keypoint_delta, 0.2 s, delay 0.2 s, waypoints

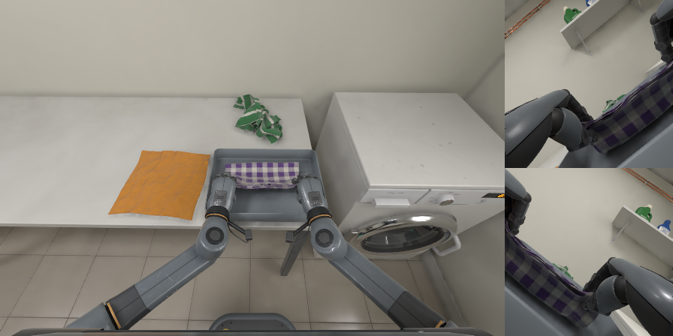R 144 590 400, -9 68 73, -8 -74 67, 0, tips 14 38 125, 24 53 125, 6 55 127, -13 48 121. L -67 590 404, 4 68 74, -7 74 -67, 0, tips 16 -36 124, 24 -51 125, 6 -51 126, -13 -47 121. Base. Head 0 52. Camera 1464, 0 78 62, 100 0 0

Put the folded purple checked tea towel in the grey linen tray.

R500499500499499501500506495t504524491i499488495m500490495r500500500 L500500500500501498500501498t502478492i499514495m500508496r500500500 B500500501 E499500
